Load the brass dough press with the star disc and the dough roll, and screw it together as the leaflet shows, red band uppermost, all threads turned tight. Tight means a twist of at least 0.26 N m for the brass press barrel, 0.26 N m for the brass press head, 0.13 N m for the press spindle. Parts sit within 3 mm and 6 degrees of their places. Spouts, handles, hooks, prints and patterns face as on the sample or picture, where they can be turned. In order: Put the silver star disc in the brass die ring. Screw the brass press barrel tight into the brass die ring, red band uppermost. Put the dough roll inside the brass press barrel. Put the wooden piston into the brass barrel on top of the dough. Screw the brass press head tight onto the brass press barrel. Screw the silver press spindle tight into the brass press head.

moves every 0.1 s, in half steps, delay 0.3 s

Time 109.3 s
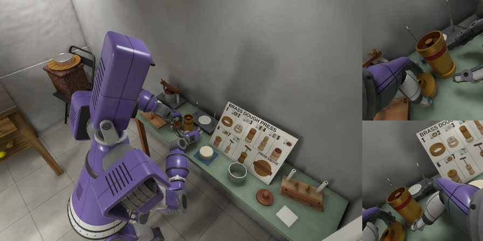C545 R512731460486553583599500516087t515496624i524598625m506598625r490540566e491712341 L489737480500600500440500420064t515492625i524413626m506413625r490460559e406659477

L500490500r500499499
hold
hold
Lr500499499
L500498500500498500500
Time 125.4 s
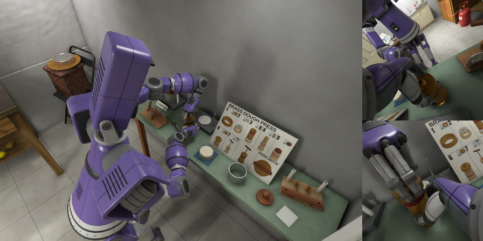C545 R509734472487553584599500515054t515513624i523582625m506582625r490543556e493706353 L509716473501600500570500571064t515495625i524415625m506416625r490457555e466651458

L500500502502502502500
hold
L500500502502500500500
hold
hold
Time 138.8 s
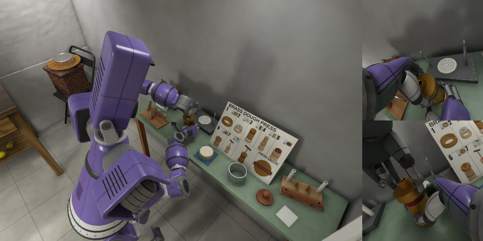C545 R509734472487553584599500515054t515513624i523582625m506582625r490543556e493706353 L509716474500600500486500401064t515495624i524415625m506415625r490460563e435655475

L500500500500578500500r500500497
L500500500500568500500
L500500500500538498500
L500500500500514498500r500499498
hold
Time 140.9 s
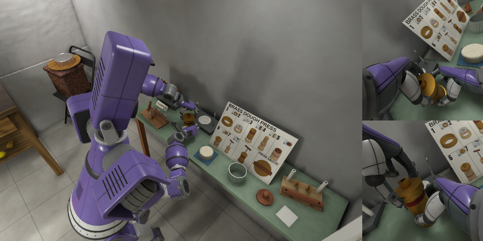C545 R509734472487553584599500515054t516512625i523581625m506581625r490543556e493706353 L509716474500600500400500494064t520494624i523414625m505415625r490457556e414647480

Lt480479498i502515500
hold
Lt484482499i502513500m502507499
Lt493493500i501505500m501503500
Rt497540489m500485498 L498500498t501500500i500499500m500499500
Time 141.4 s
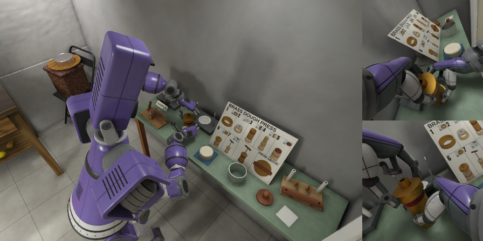C545 R509734472489554584599500513054t517511625i523580625m506580624r490543556e492706353 L509716474500600500402500521063t526493624i522414625m504417625r490457556e415648480

L498498498t500501500i500498500m500499500
Lt499502500i500498500m500498500
Rm500482496 L500492500t498503500i500498500m500498500
L500482500t498505500i500496500m500495500r500500501
R500500500 L500470500t494509500i501491499m502488499r500502505
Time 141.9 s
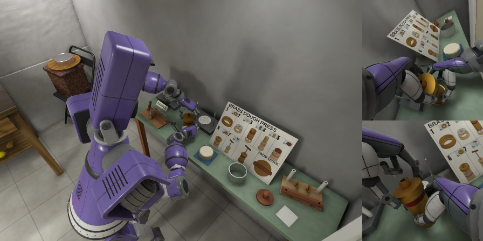C545 R509734472488553584599500514054t515512625i523581625m506581625r490543556e492706353 L509716474500600500403500523067t528495624i522412626m503414626r490457556e415648480

L500462500t491507500i501493500m502490500r500503506
L500464500t491504500i501496500m502494500r500502507
L500472500t494500500i501499500r500501505
L500486500r500500504
Lt498499500
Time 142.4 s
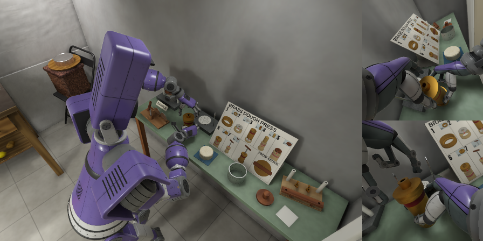C545 R509733472487553584599501515054t514512624i523581625m506581625r490543556e493706353 L509709474501600500403500524086t519504624i523403625m505403626r490460562e414645480

Lt499500500
hold
L500498500t499498500i500502500m501501500
L498486500500498506500t500493500i500508500m501507500
L494470502503496512500t500488500i500513500m500512500
L471466514503494516500t500489500i500513500m500512500e490472501
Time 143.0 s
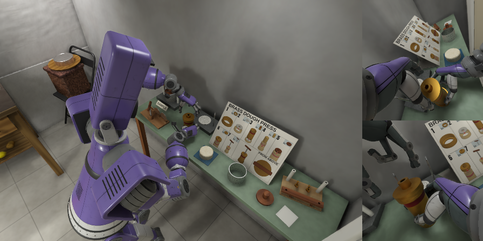C545 R509733472487553584599501515054t514512624i523581625m506581625r490543556e493706353 L509707474500600500403500524085t515503624i523404625m506403626r490460566e413645480

L440474526503494516500t500489500i500513500m500512500
L416488536503494516500t500489500i500512500m500512500
L408500536503494516500t500490500i500505500m500511500
L406508538503494518500t500492500i500505500m500506500
L408512538503496518500t500497500m500503500
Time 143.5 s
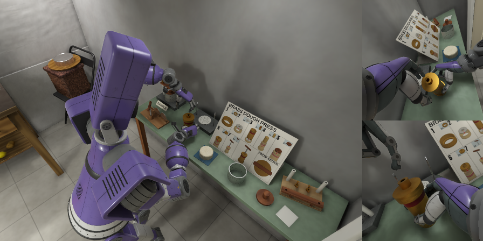C545 R509733472487553584599501515054t514512624i523581625m506581625r490543556e493706353 L498701479488599503403488519050t515487625i523423625m506421626r490460566e407640480

L406516538501496518500t500501500i500501500
L406516538501494518500t500495499i500503500m500504499
L406516538503494518500t500498500i500501500m500501500
L407516540503494518500
L408516538501494518500i500499500m500498500
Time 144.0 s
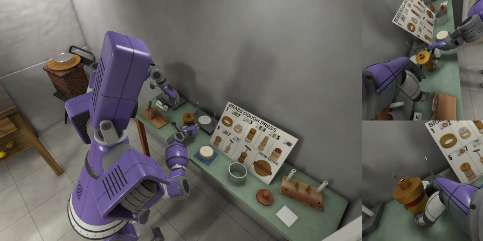C545 R509734472487553584599501515054t514512624i523581625m506581625r490543556e493706353 L473704488474596504405473514037t515480624i523427625m506428625r490460566e392641477

L412518538501494518500
L434514529501494516500
L455510519503494516500
L479504509503496512500
L492502505
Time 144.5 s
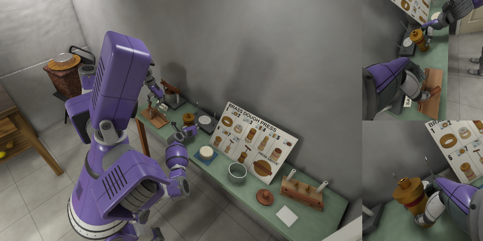C545 R509733472487553584599501515054t514512624i523581625m506581625r490543556e493706353 L451707498460591503409459509036t515479625i523428625m506427625r490460566e382642473

hold
hold
L500506498
L500512498
L500520500
L500524500
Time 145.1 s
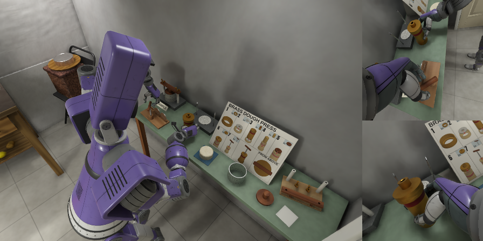C545 R509733472487553584599501515054t514512624i523581625m506581625r490543556e493706353 L448708499455589504411455507036t515479625i523428625m506427625r490460566e382642473

L500522500
L500516500
hold
hold
hold
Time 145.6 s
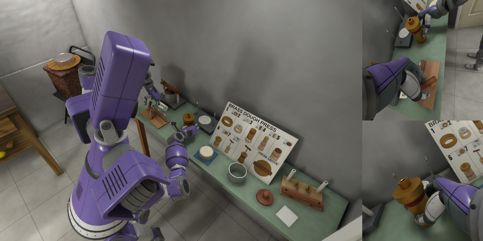C545 R509733472487553584599501515054t514512624i523581625m506581625r490543556e493706353 L448713499455589504411455507036t515479625i523428625m506427625r490460566e382643474

Lt500494500i500505500m500505500
hold
Lt500494500i500505500m500505500
Lt500495500i500505500m500505500
Lt500495500i500505500m500505500
Lt500496500i500505500m500505500
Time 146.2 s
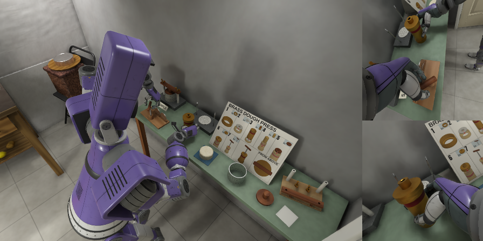C545 R509733472487553584599501515054t514512624i523581625m506581625r490543556e493706353 L448714499455589504411455507027t515474625i523432625m506432625r490460566e382643474

Lt499495500i500505500m500505500
Lt499495500i500505500m500505500
Lt500500499i500505500m500505500
Lt501490496i499504498m500504498
Lt502480493i499507497m499507496r500500497
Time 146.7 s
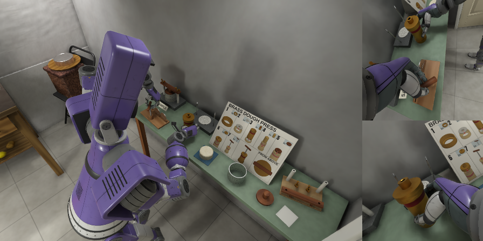C545 R509733472487553584599501515054t514512624i523581625m506581625r490543556e493706353 L448714499455589504411455507014t515468625i524439626m506438625r490460566e382643474

Lt503471489i498510496m499509495
L500498500t503474490i498511496m499510495r500500497
L500490500i498513495m500512494r500500497
L500480500
L500468500r500500497
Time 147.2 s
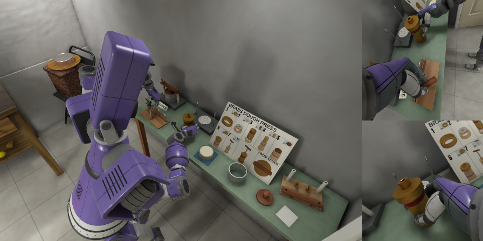C545 R509733472487553584599501515054t514512624i523581625m506581625r490543556e493706353 L448714499455589504411455507011t515465624i524440625m506440625r490460563e382643474

Rt501539489 L500460500
L500458500r500499497
L500462500
L500474500
L500484500r500499498
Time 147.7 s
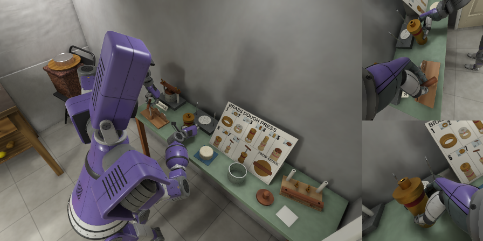C545 R509734472487553584599501515054t514512624i523581625m506581625r490543556e493706353 L448707499455589504411455507010t515466624i524440625m507440625r490460559e381642473

hold
hold
hold
L516492493498514500500
L535484484498530500500
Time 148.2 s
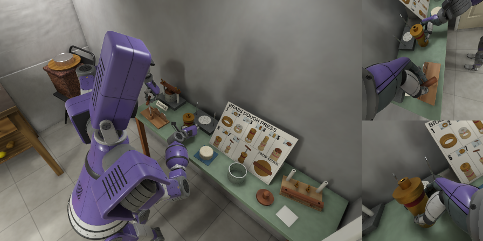C545 R509734472487553584599501515054t514512624i523581625m506581625r490543556e493706353 L448702499455589504411455507010t515466624i524440625m507440625r490458556e381641473

L560472472500538500500e547486519
L576464465500536500500
L589456460500536500500
L591460458500536500500
L591458460500536500500
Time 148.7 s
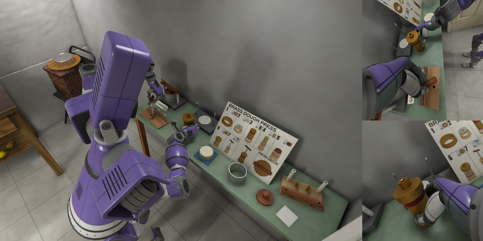C545 R509733472487553584599501515054t514512624i523581625m506581625r490543556e493706353 L456698495456589512414455524010t515466624i524440625m507440625r490458556e389639476

L589458460500536500500
L589458460500536500500e588476504
L591458458500538498500e590472498
L593460458500538498500
L593462458500538498500
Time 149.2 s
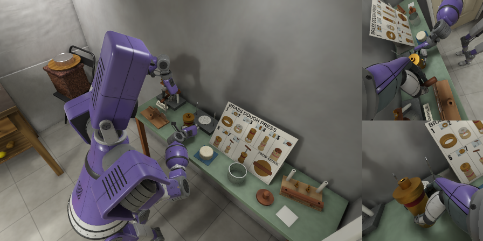C545 R509734472487553584599501515054t514512624i523581625m506581625r490543556e493706353 L479687485462589525426455550010t515466624i524440625m507440625r490458556e412635480

L589472460500536500500
L582480464500536500500
L556502474500536500500
L525518486500534500500
L506518498500522498500
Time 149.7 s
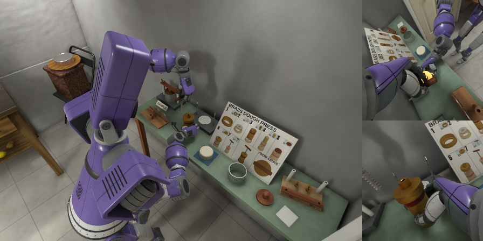C545 R509734472487553584599501515054t514512624i523581625m506581625r490543556e493706353 L503678475473589536447455572010t515466624i524440625m507440625r490458556e436630476

hold
L500500500
hold
L498500500500498502500t504476490r500499500
L498502498498500506500
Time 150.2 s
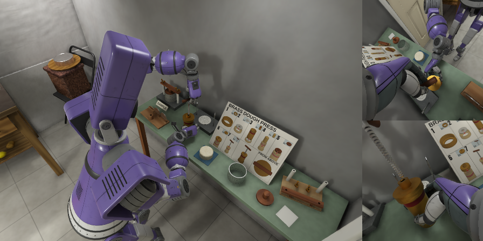C545 R509734472487553584599501515054t514512624i523581625m506581625r490543556e493706353 L509680473481590540462456581010t515466624i524440625m507440625r490458556e440632474

L498504496497500510500
L500506498
L500508500
L500510500
L500512500
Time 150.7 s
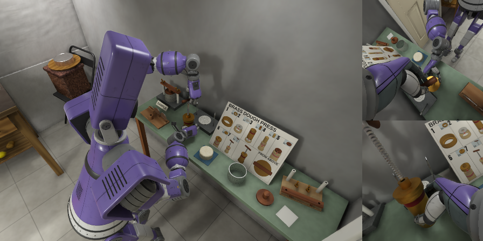C545 R509734472487553584599501515054t514512624i523581625m506581625r490543556e493706353 L509681472477589539463455582010t516466624i524440625m507440625r490457556e442632474

L500512500e498498500
L498516500
hold
L498514502i498510496m498509496
hold
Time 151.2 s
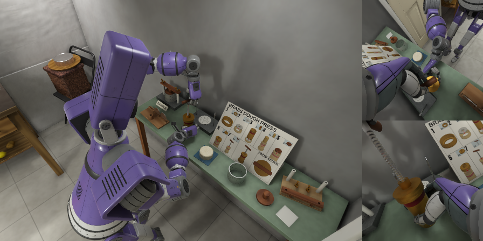C545 R509733472487553584599501515054t514512624i523581625m506581625r490543556e493706353 L509682472477589539463455581011t516467624i524441625m507441624r490457556e442632474

hold
L500510502
L500506502
L498500502
L498494502498500500500
L498486502
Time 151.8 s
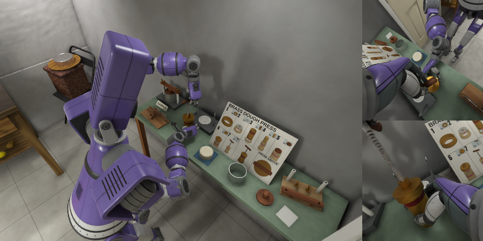C545 R509734472487553584599501515054t515512624i523581625m506581625r490543556e493706353 L509682472477589539463455581011t515467624i524442624m505442624r490457556e442632474

L500482500
L500484500
L502490500
L500494500
hold
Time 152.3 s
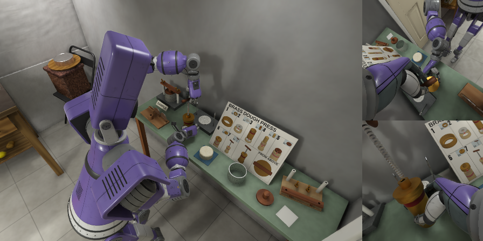C545 R509734472487553584599500515054t514512624i523581625m506581625r490543556e493706353 L508679472477589538463455582010t516466624i524440625m505441624r490457556e442631474

hold
hold
L502502500500500502500t502475490i498512496
L502504500498500504500
L502506500497500508500
L502506502495500510500
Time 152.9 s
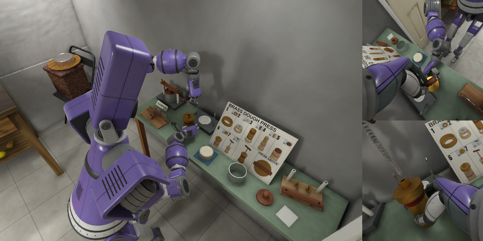C545 R509733472487553584599501515054t514512624i523581625m506581625r490543556e493706353 L509678472476589538463455582010t516466624i524440625m505441624r490457556e442630473

L502506502497500508500
L502504500496500506500
hold
hold
hold
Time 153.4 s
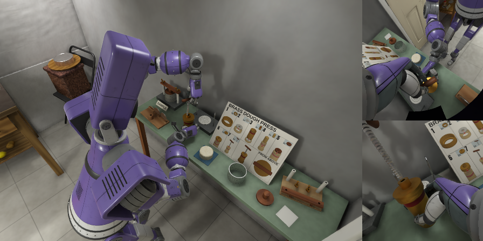C545 R509733472487553584599501515054t514512624i523581625m506581625r490543556e493706353 L509680473470589535467456583010t516466624i524440625m505441625r490457556e446631472

L498504500500500498500
L498506500500500496500
L498508500
L500508500
L500510500
L500512500
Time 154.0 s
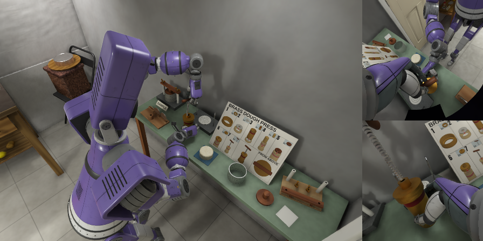C545 R509733472487553584599501515054t514512624i523581625m506581625r490543556e493706353 L509681472472589535466457583010t516466624i524440625m505441625r490457556e445632472

Rt502539489i499481497 L500512500
L500516500
hold
hold
Lt501474490m501508497
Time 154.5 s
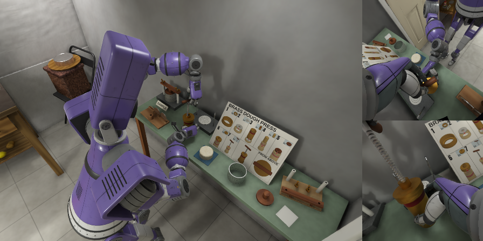C545 R509734472487553584599500515054t515512624i523581625m506581625r490543556e493706353 L509682472472589535466457583011t516467624i524441625m505441624r490457556e445633472

hold
hold
L498510502
L498506502
L498500502
